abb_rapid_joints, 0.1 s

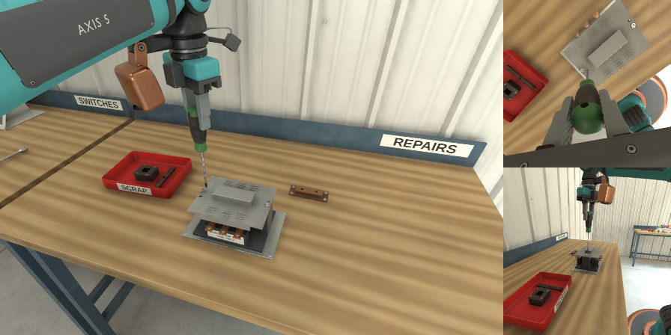R joints 3 -8 90 0 98 -156, 559 -26 285, 0 0 -100, -45 -89 0, 31. Base. Camera 146 -290 515, 76 28 -59, 34 -94 -2
MoveAbsJ [3.0,-8.1,89.6,0.1,98.4,-156.4], vmax, fine, tool0;
g_MoveTo 31.0;
Set_base [0.0,0.0,0.0];

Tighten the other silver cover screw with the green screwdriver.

MoveAbsJ [2.3,-8.0,89.8,0.1,98.1,-161.3], vmax, fine, tool0;
g_MoveTo 0.0;
Set_base [-0.2,0.2,0.0];
